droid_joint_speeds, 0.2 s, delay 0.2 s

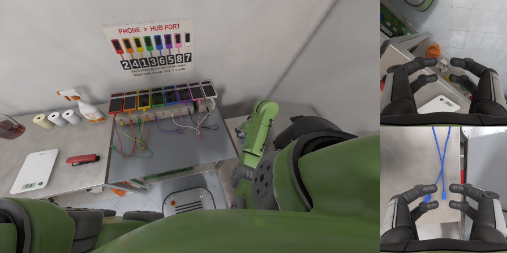R joints 35 -22 60 75 119 149 1, 380 -408 57, 0 1 -100, 11 99 1, 19, tips 18 -18 131, 18 17 130, -18 18 130, -18 -18 130. L joints 75 -31 86 56 123 144 3, 176 552 105, 0 1 -100, -71 71 0, 21, tips 18 18 131, 18 -18 130, -18 -19 130, -18 19 131. Torso joints 703. Base. Camera 99 -19 735, 52 -11 -85, -20 -98 0

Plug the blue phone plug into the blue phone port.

[-0.03, 0.18, -0.43, 0.10, 0.27, -0.34, 0.30, 0.85, 0.000, 0.000, 0.000, 0.000, 0.000, 0.000, 0.000, 0.000, 0.000, 0.000, 0.000, 0.000, 0.01, 0.03, -0.02, -0.02, 0.01, -0.01, 0.00, 0.84, 0.000, 0.000, 0.000, 0.000, 0.000, 0.000, 0.000, 0.000, 0.000, 0.000, 0.000, 0.000, 0.000, 0.000, 0.000, 0.00]
